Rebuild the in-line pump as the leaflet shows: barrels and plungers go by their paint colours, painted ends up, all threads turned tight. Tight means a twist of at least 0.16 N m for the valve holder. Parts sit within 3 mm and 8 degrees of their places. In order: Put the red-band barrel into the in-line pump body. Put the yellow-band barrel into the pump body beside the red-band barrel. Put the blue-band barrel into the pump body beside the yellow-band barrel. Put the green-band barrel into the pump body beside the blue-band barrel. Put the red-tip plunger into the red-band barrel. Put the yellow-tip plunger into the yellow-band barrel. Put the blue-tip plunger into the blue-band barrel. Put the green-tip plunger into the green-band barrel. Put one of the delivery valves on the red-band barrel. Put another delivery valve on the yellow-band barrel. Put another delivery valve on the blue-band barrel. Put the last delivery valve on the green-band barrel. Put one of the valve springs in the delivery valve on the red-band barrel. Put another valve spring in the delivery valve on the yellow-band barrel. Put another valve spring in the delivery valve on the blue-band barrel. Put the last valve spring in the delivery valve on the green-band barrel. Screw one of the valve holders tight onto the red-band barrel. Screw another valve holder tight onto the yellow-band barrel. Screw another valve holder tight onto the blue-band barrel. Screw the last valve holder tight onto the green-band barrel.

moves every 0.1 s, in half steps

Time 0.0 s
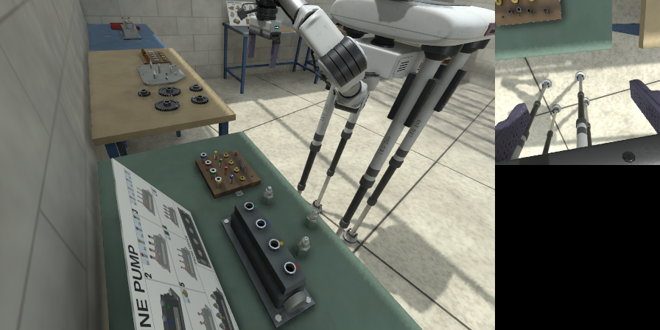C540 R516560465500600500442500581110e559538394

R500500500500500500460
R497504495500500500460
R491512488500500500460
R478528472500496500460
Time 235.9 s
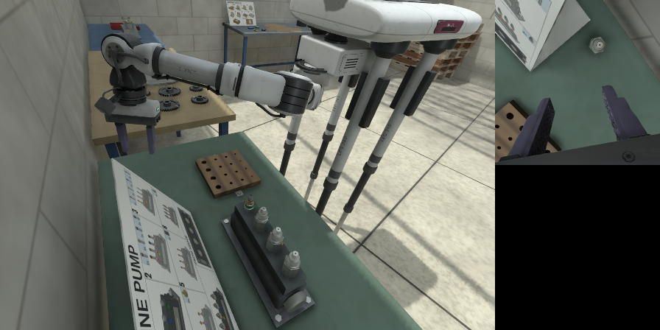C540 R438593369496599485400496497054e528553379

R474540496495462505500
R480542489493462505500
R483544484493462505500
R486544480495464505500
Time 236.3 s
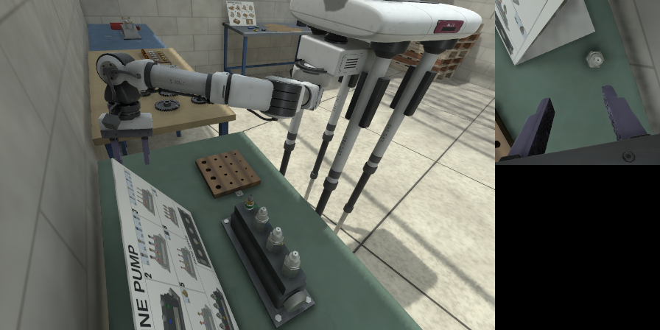C540 R432604366499598479407491465054e523556380

R486544480495464505500
R486544480495464505500
R488546479495472503500
R486550478498480502500
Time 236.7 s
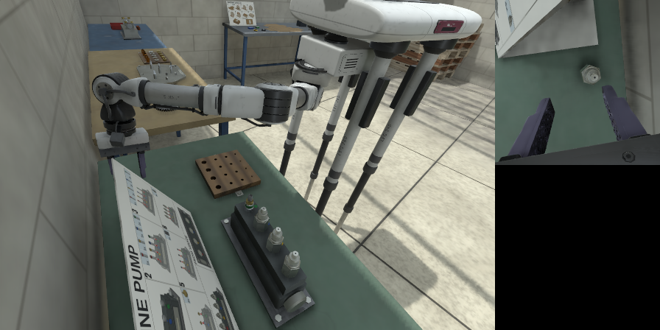C540 R430614362501597476418488444054e519560381

R483554476498490502500
R483556476
R488542483
R492526490500500500500
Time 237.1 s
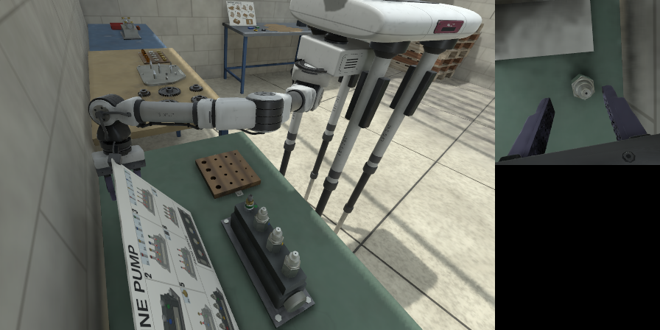C540 R426624357502597476419487442054e515567382

R495510495
hold
hold
hold
R498512500500502500500
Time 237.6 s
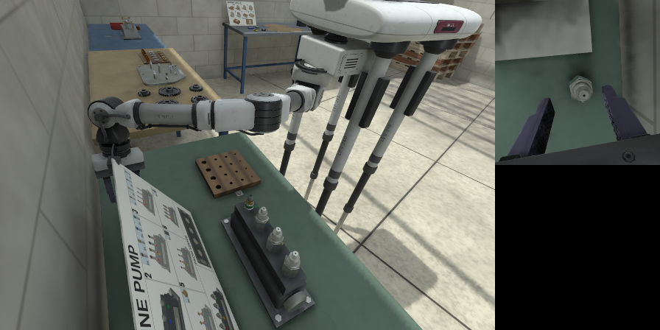C540 R426625357501597476419487442054e514568382

R497526497500504500500
R495544497500506500500
R495554497500506500500
R495556497500504500500
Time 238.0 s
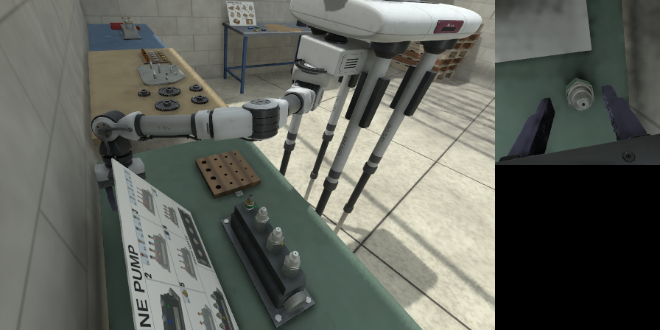C540 R425635356501597476417487446054e513572382

R497550497500502500500
R498538500
R500524500
R500512500
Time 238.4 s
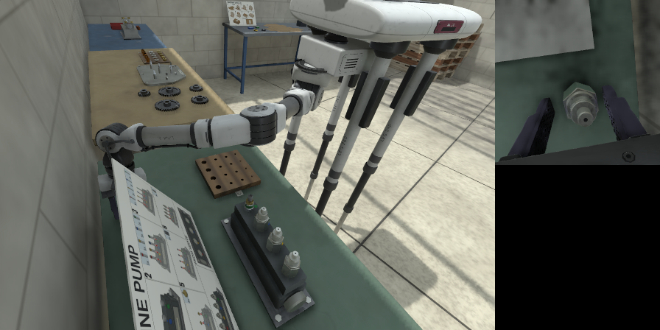C540 R424642355501597476417487446054e512576382

hold
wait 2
R500498500500500500466
hold
R500500500
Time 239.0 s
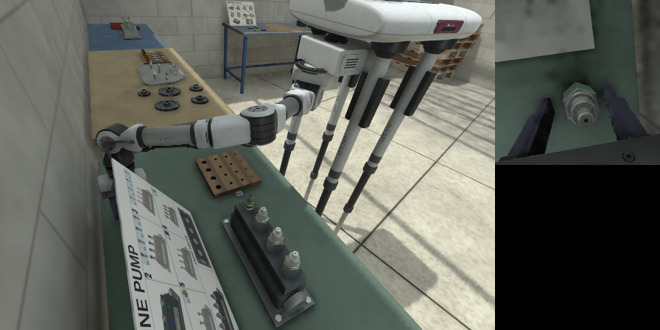C540 R424642356501597476417487446054e512576381

hold
hold
hold
hold
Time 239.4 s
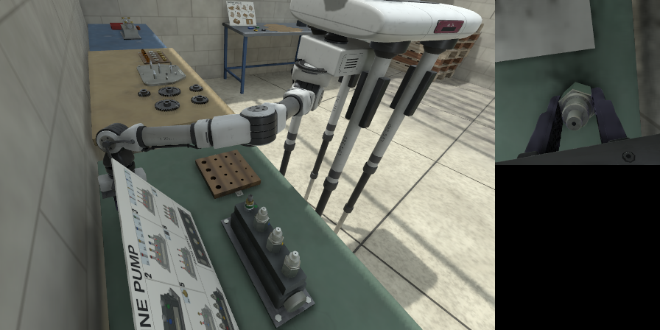C540 R424642356501597476417487446032e512576382

hold
R502494500
R503482503
R514462509
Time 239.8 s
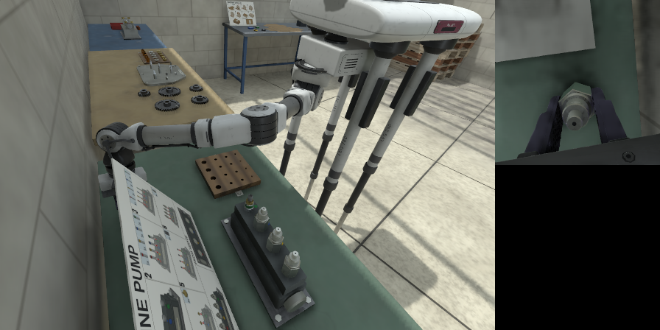C540 R425641356501597476417487446032e513576381

R532442520
R549432530
R559428538
R559434538502498498500
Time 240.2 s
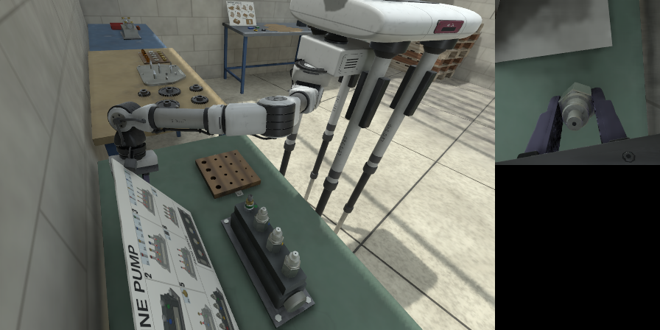C540 R434628362500597475417486446032e523566377

R552444534502492498500
R545454529502482498500
R543458526502472498500
R544458524502464498500
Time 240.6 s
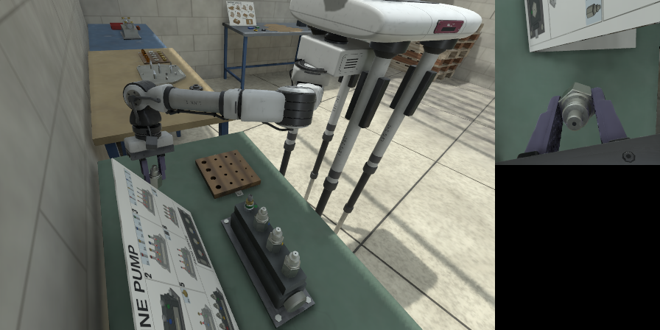C540 R445617369504597477424488436032e532558376

R545460520504462501500
R544462516504462501500
R548464513502462498500
R549466509502462498500
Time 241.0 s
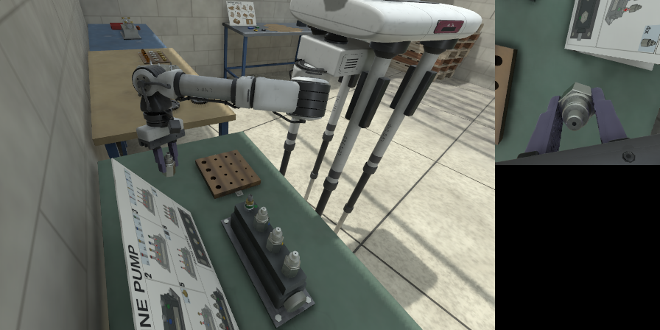C540 R455609373510598481446489417032e538553376

R550468505504464499500
R553470500504464499500
R554472496502462498500
R554474490502462498500
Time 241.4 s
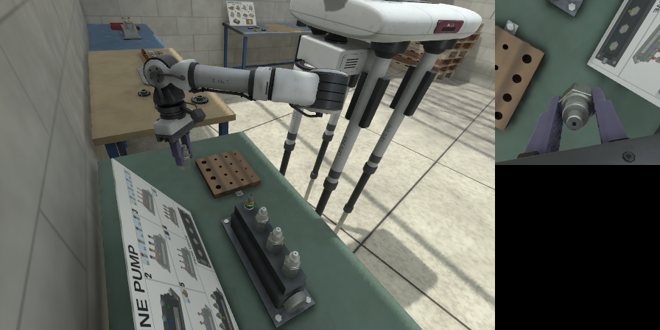C540 R465603373514598486468491406032e547548375

R555478486504462499500
R553482481504462499500
R552484479502464500500
R551486475502464500500
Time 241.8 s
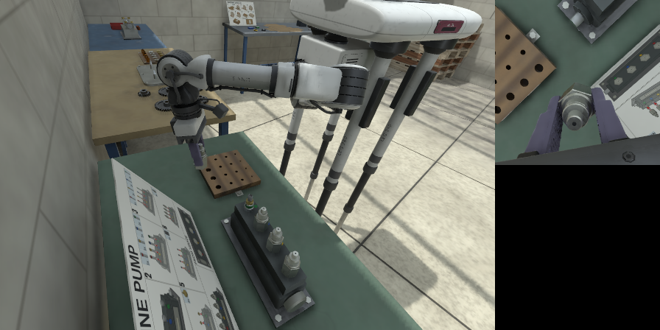C540 R478599370517598494499494400032e558545376

R551488473502462498500
R550492470504462499500
R550492470504464499500
R550492470502464498500
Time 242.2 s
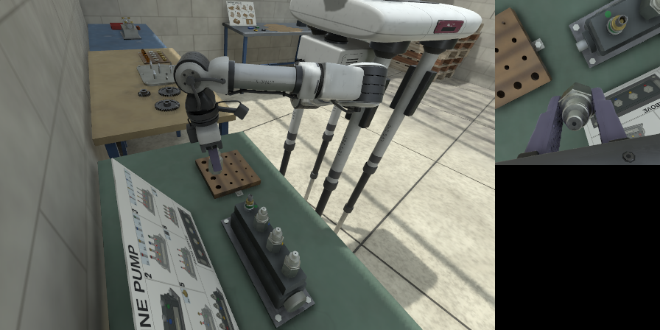C540 R488597364518598501524496403032e567544376

R550492470502462498500
R548492470502462498500
R548492470502464498500e539516499
R548492470502464500500e541530493
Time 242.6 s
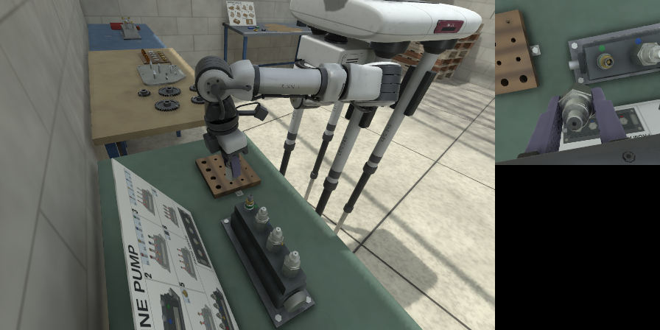C540 R500595357517598509553498415032e576545377

R548496468502462500500
R543506473502468498500
R535524479502478498500
R524534485502486500500
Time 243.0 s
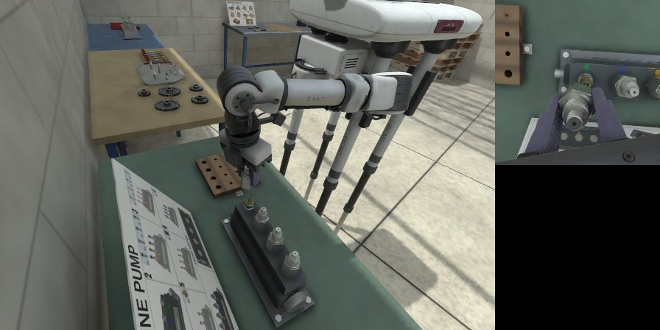C540 R509597351514598514572500430032e583548377

R510530492
R502518498
hold
hold
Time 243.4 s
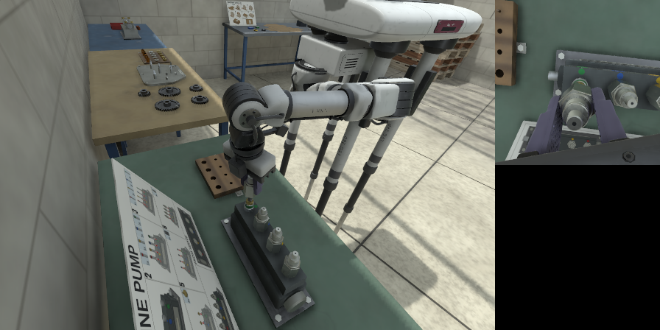C540 R511601350514598515573500432032e585550377

hold
R500510502
R502524502
R502538500
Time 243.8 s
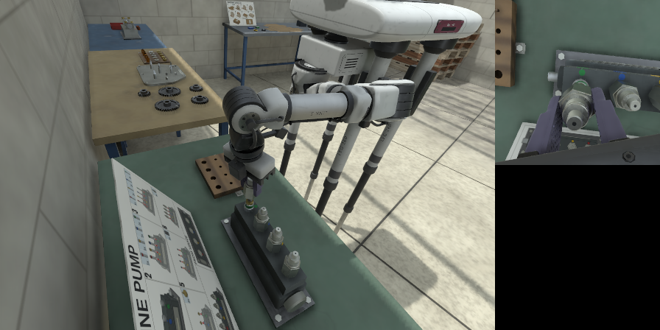C540 R511604350514598515573500432032e585551376

R500542500
R500538502
R500532500
R500522500
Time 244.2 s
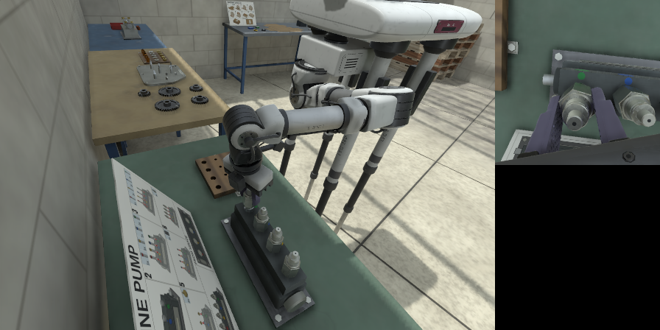C540 R511612350514598515573500432032e586555375

R500518500
R500514500
R500512500
hold
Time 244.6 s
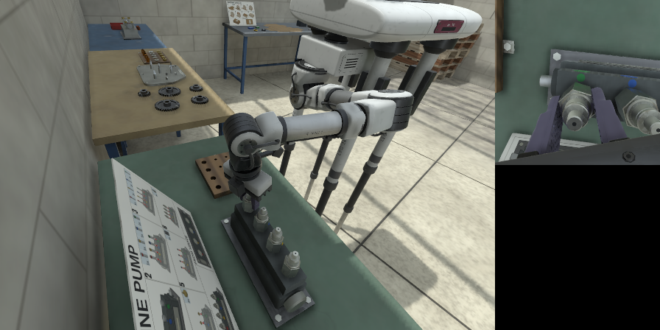C540 R511616350514598515573500432032e586557375

hold
R500502500500500500512
hold
hold
hold
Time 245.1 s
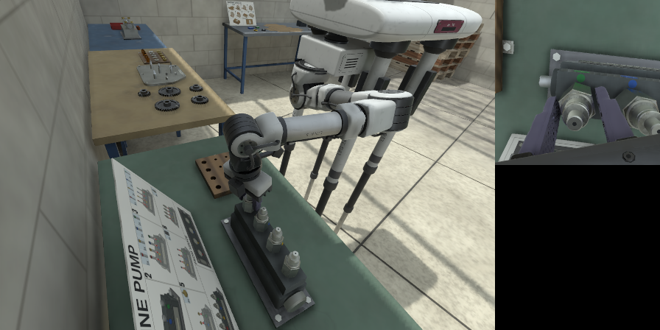C540 R511616350514598515573500432044e586557375

R500500500498500502500
R498500500490500508500
R498500498484500515500
R500498498481500518500
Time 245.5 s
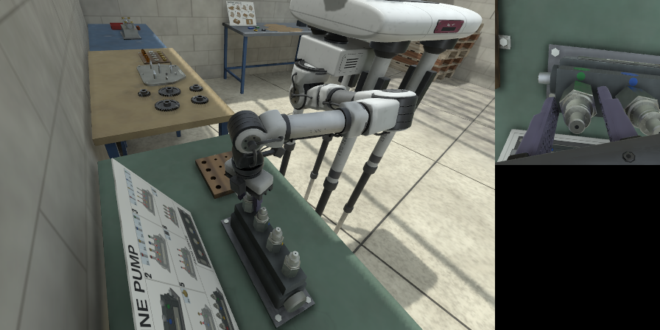C540 R511616350508599509573500432044e590557376

R498498498481500518500
R498500500489500512500
hold
hold
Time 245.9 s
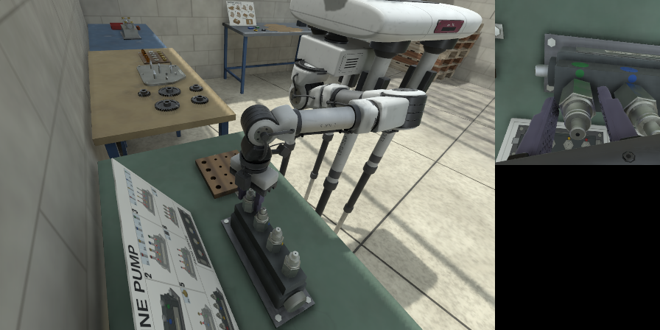C540 R511616350500600500573500432044e596557378

hold
R500500500500500500476
hold
hold
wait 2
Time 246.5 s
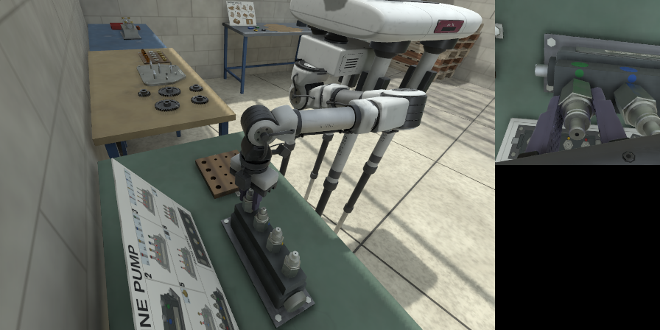C540 R511616350500600500573500432032e596557378

hold
R500500500500506500500
R500500500500542500500
R500500500500580500500
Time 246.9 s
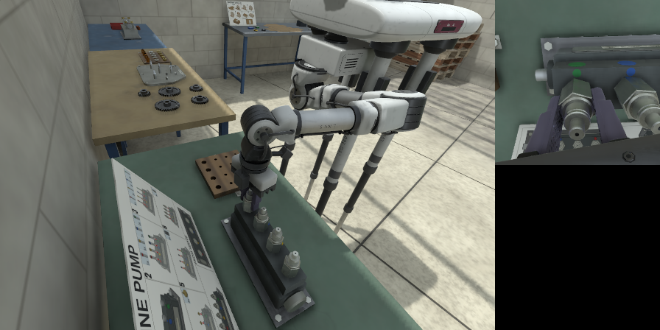C540 R511616350500600500557500418032e596558378

R500500500500598500500
R500500500500602500500
R500500500500602502500
R500500500500600502500
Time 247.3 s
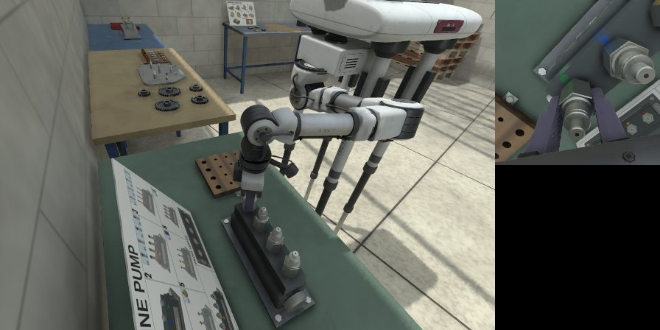C540 R511616350500600500485500401032e596563377

R500500500500600500500
R500500500500602500500
R500500498500602500500
R498500498500600500500
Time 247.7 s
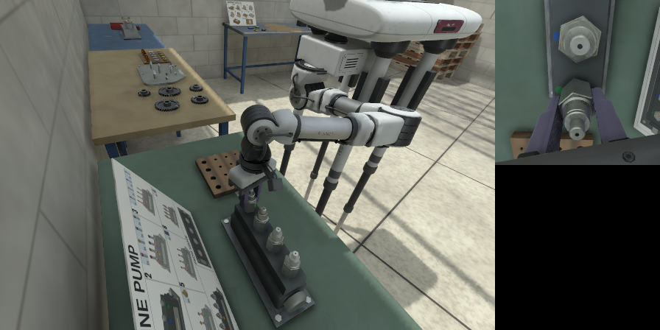C540 R511616350500600499427500432032e596567376

R498500498500600500500
R498500498500602500500
R498500498500602500500
R498500498500602500500
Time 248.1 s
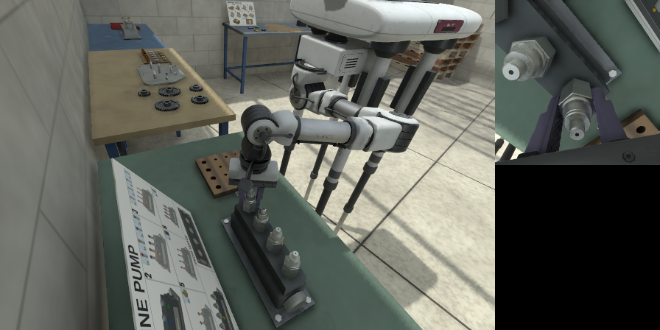C540 R511616350500600499401500511032e596571375

R498500498502602500500
R498500498502600500500
R498500498500600500500
R498500498500594502500
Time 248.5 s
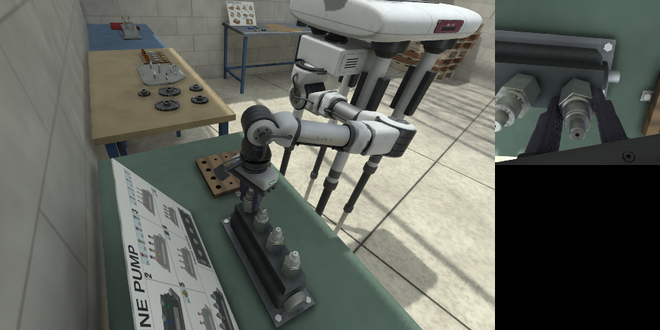C540 R511617350500600500428500570032e596574375

R498500500500560502500
R496500499500522500500
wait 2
R500500500
hold
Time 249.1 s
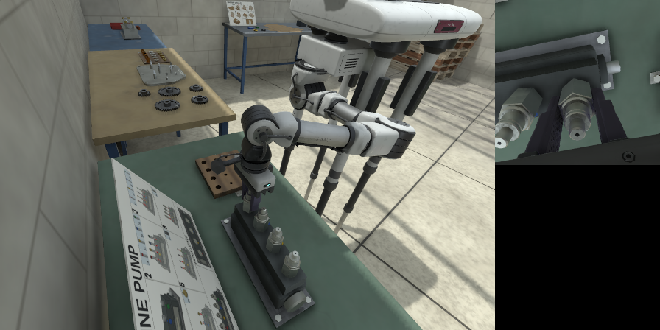C540 R511617350500600500450501586032e596575374

hold
hold
R500500500500500500512
hold
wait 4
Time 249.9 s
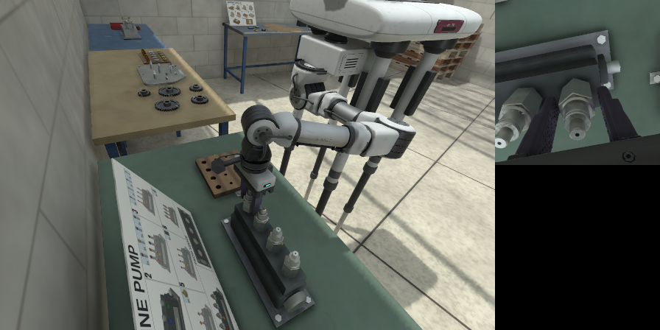C540 R511617350500600500450500586044e596575374

R498500500500482500500
R498500500500442500500
R498500500500408500500
R500500500500394500500
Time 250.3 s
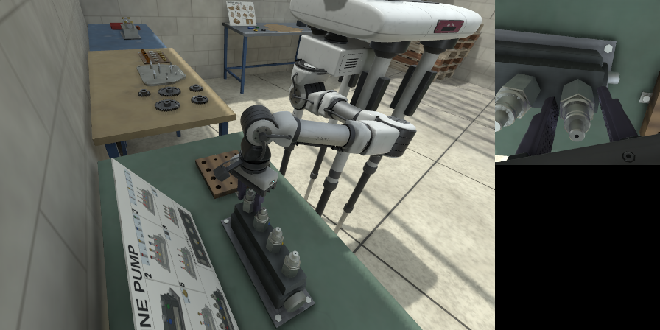C540 R511616350500600500421500561044e596573375

R500500500500394500500
R500500500500394500500
R500500500500392500500
R502500500500392500500
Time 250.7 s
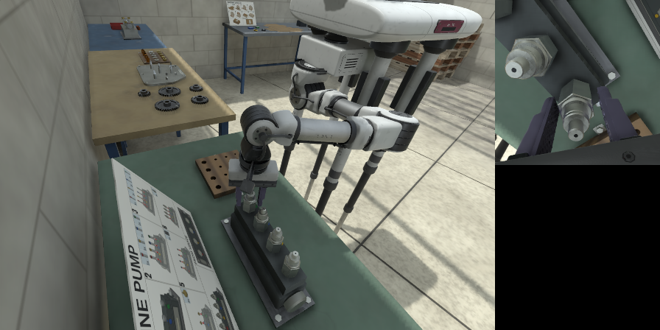C540 R511617350500600500401500485044e596570375

R500500500500394500500
R500500500500394500500
R500500500500394500500
R502498500500392500500
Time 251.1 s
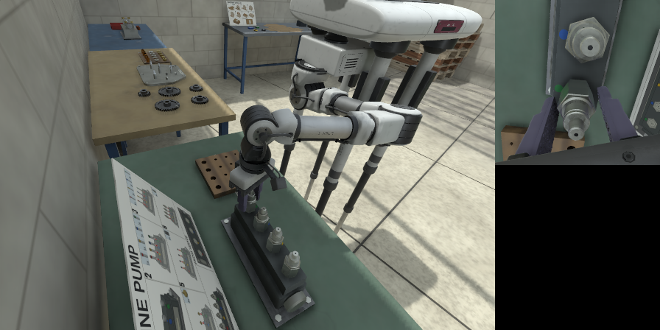C540 R511617350500600500434500424044e596565376

R502500498500392500500
R500500500500394500500
R500500500500394500500
R500500500500394500500
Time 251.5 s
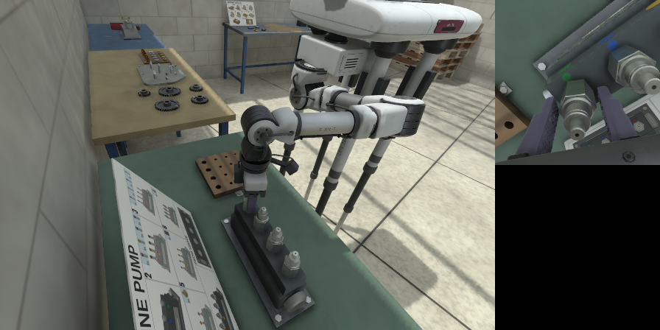C540 R511617350500600500519500402044e596560378

R500500500500392500500
R500500500500392500500
R500500500500394500500
R500500500500394500500e499488504
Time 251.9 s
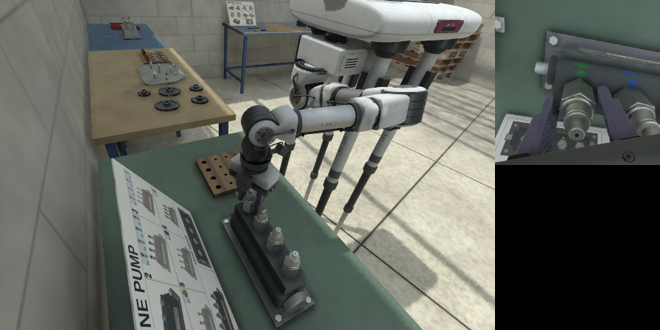C540 R511617350500600500584500446044e596554379

R500500500500394500500e500506498
R500500500500394500500
R500500500500392498500e498504498
R500498500500392498500e498506498
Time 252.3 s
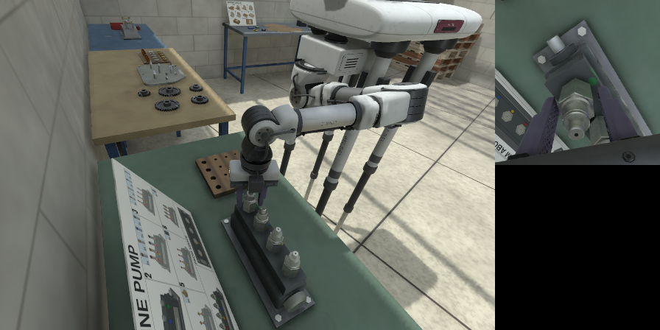C540 R511616350500600500597500523044e596554379

R498500500500394500500
R500500500500394500500e500500500
R500498500500410500500e501510496
R500500500500450500500
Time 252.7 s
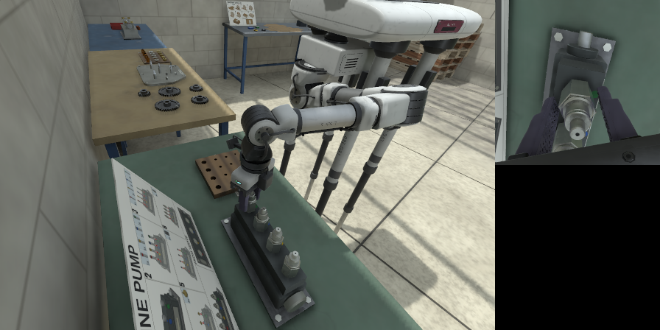C540 R511616350500600500560500580044e596555379

hold
hold
hold
R500500500500500500476
hold
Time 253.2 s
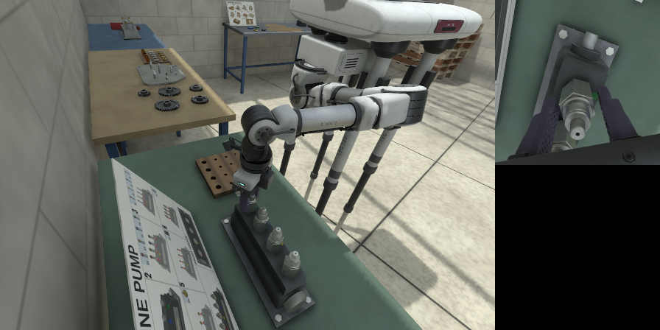C540 R511616350500600500549501587044e596555379

hold
hold
hold
hold
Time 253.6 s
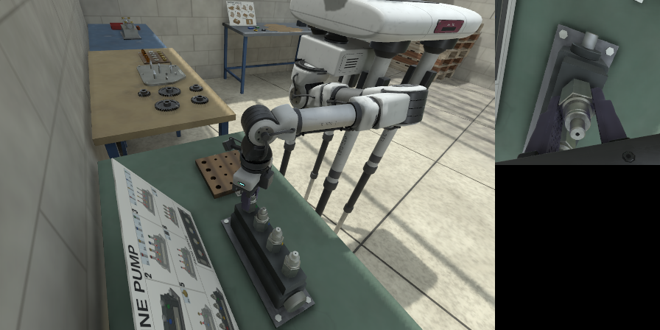C540 R511616350500600500549501587032e596554379

R500500500500518500500
R500500500500558500500
R500500500500592500500
R500500500500604500500
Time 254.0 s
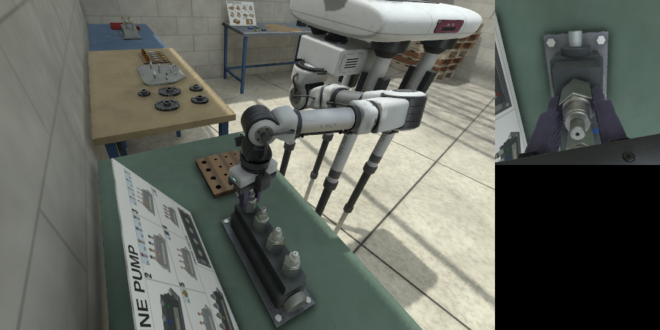C540 R511616350500600500584500554032e596557378

R500500500500606500500
R500500500500608500500e502530492
R500500500500608500500
R500500500500606500500
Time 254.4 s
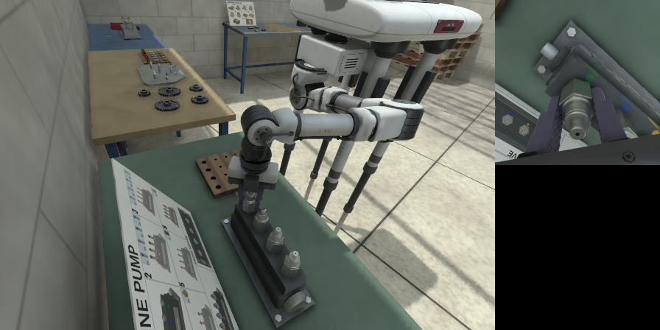C540 R511616350500600500599500486032e596563377

R500500500500606500500
R500500500500608500500
R500500500500608502500
R500500500500606502500
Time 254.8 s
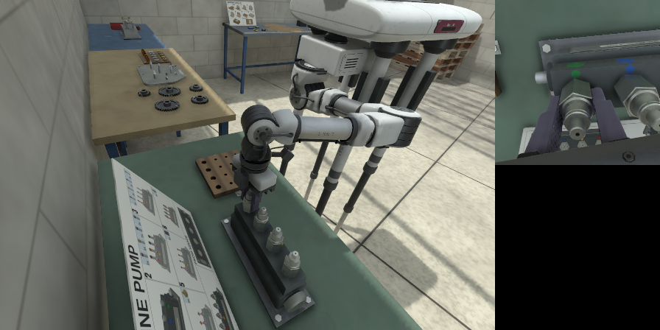C540 R511616350500600499550499414032e596567376

R500500500500606500500
R498500500500608500500e499524496
R498500500500608500500
R498500500500606500500
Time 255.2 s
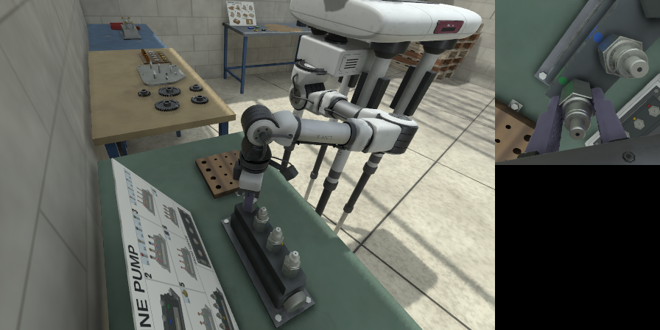C540 R511616350500600499473499404032e596572375

R500500500500606500500
R500500500500608500500
R500500500500608500500e503486503
R498500500500606500500
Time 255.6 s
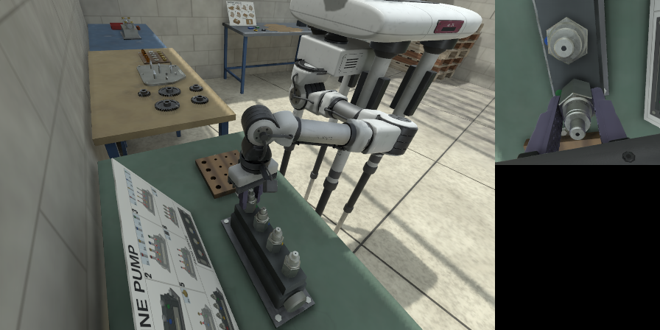C540 R511617350500600499412499453032e596573375

R500500500500606500500
R500500500500608500500
R500500500500608500500
R498500500500606500500e496496499
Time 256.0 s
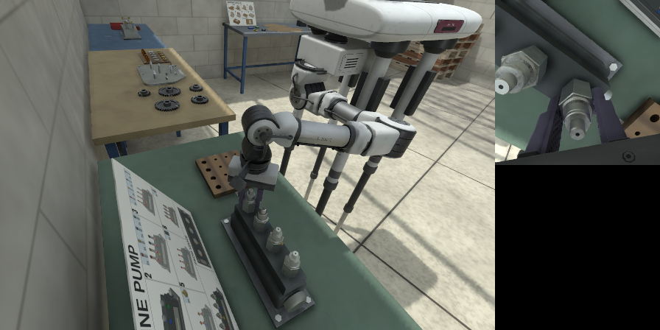C540 R511617350500600499405500531032e596574375

R500500500500606500500e500482502
R500500500500608500500
R500500500500590500500
R500500500500548500500
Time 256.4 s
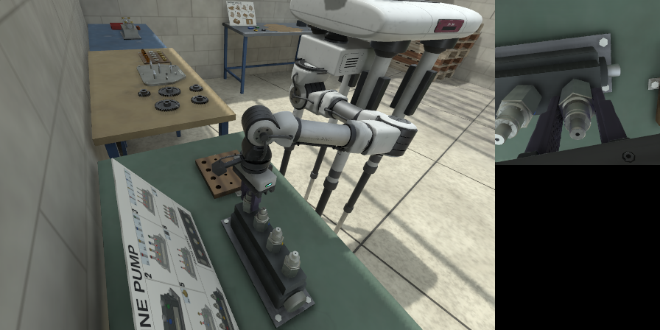C540 R511617350500600499447500585032e596573375

R500500500500516500500
hold
hold
R500500500500500500512
hold
